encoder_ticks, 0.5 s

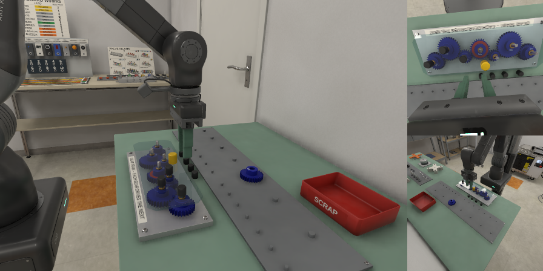R joints -5 26 102 0 52 6, 461 -31 81, 0 0 -100, 1 100 0, 29. Torso joints 391. Base. Camera 310 -550 323, 33 87 -35, 94 -34 3
1992,2345,3210,2048,2635,2111,29,391,0,0,2048

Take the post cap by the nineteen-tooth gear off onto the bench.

2031,2326,3299,2048,2566,2075,29,391,0,0,2048
